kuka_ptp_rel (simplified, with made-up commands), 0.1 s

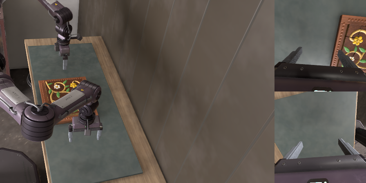R joints 112 69 -124 114 -75 2 52, 412 -329 116, 0 0 -100, -99 16 0, 110. L joints 109 47 -124 110 -67 6 -33, 448 223 107, 0 -1 -100, -5 -100 1, 110. Torso joints 787. Base. Camera 96 -1156 1245, 40 63 -67, 91 -38 18

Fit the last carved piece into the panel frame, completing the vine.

R: PTP_REL {A1 -0.04, A2 -0.03, A3 -0.01, A4 -0.05, A5 0.04, A6 -0.01, A7 -0.02}
L: PTP_REL {A1 1.21, A2 3.29, A3 -0.99, A4 -0.82, A5 -0.91, A6 0.21, A7 -4.13}
